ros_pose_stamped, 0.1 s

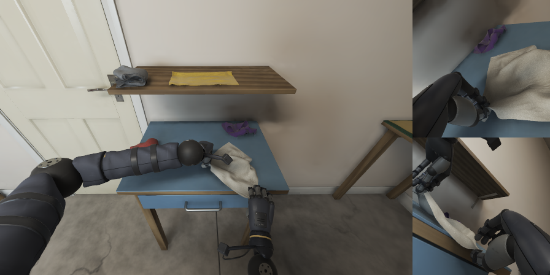R 464 -163 814, 87 -14 -48, 47 -8 88, 18, tips 16 27 124, 21 60 126, 4 61 126, -13 61 122, -28 63 109. L 587 -6 851, 17 -5 -98, -95 25 -18, 0, tips 14 -37 125, 22 -49 125, 4 -48 125, -13 -47 122, -28 -49 109. Base. Head 0 38. Camera 136 0 1330, 79 0 -62, 0 -100 0
right_pose: {position: {x: 0.4640, y: -0.1635, z: 0.8144}, orientation: {x: 0.656, y: 0.554, z: 0.332, w: 0.390}}
right_gripper: {position: 0.0178}
right_thumb: {thumb_x: 0.0155, thumb_y: 0.0275, thumb_z: 0.1243}
right_index: {index_x: 0.0213, index_y: 0.0601, index_z: 0.1259}
right_middle: {middle_x: 0.0043, middle_y: 0.0605, middle_z: 0.1255}
right_ring: {ring_x: -0.0127, ring_y: 0.0612, ring_z: 0.1217}
right_little: {little_x: -0.0275, little_y: 0.0634, little_z: 0.1095}
left_pose: {position: {x: 0.5867, y: -0.0062, z: 0.8509}, orientation: {x: -0.607, y: 0.790, z: -0.070, w: 0.054}}
left_gripper: {position: 0.0000}
left_thumb: {thumb_x: 0.0136, thumb_y: -0.0371, thumb_z: 0.1252}
left_index: {index_x: 0.0218, index_y: -0.0491, index_z: 0.1252}
left_middle: {middle_x: 0.0037, middle_y: -0.0479, middle_z: 0.1255}
left_ring: {ring_x: -0.0126, ring_y: -0.0470, ring_z: 0.1220}
left_little: {little_x: -0.0278, little_y: -0.0486, little_z: 0.1093}
base: {forward: 0.0000, left: 0.0000, turn_left: 0.000}
head: {pan: -0.002, tilt: 0.664}

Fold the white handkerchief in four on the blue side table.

right_pose: {position: {x: 0.4628, y: -0.1630, z: 0.8118}, orientation: {x: 0.660, y: 0.559, z: 0.323, w: 0.383}}
right_gripper: {position: 0.0088}
right_thumb: {thumb_x: 0.0145, thumb_y: 0.0320, thumb_z: 0.1243}
right_index: {index_x: 0.0213, index_y: 0.0531, index_z: 0.1254}
right_middle: {middle_x: 0.0043, middle_y: 0.0555, middle_z: 0.1255}
right_ring: {ring_x: -0.0127, ring_y: 0.0562, ring_z: 0.1217}
right_little: {little_x: -0.0275, little_y: 0.0573, little_z: 0.1095}
left_pose: {position: {x: 0.5868, y: -0.0063, z: 0.8508}, orientation: {x: -0.607, y: 0.790, z: -0.070, w: 0.054}}
left_thumb: {thumb_x: 0.0160, thumb_y: -0.0529, thumb_z: 0.1198}
left_index: {index_x: 0.0204, index_y: -0.0422, index_z: 0.1228}
left_middle: {middle_x: 0.0047, middle_y: -0.0442, middle_z: 0.1235}
left_ring: {ring_x: -0.0126, ring_y: -0.0469, ring_z: 0.1220}
left_little: {little_x: -0.0277, little_y: -0.0494, little_z: 0.1093}
base: {forward: 0.0001, left: 0.0000, turn_left: 0.000}
head: {pan: 0.000, tilt: 0.663}
